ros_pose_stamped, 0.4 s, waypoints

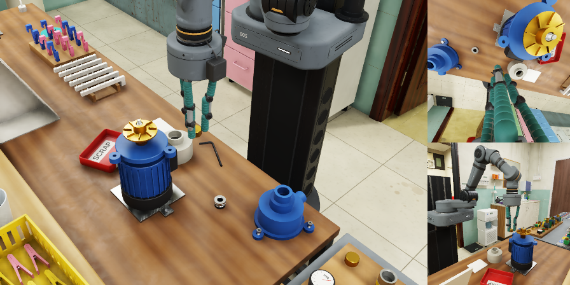R 515 130 160, 1 0 -100, 80 -61 1, 24. Base. Camera 1048 639 732, -58 -50 -64, -66 75 1
pose: {position: {x: 0.5150, y: 0.1303, z: 0.1605}, orientation: {x: 0.896, y: 0.444, z: 0.004, w: 0.003}}
gripper: {position: 0.0245}
base: {forward: 0.0000, left: 0.0000, turn_left: 0.000}

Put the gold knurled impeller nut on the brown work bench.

pose: {position: {x: 0.4923, y: 0.1430, z: 0.0722}, orientation: {x: 0.954, y: 0.299, z: 0.002, w: 0.003}}
gripper: {position: 0.0188}
base: {forward: 0.0000, left: -0.0001, turn_left: 0.000}
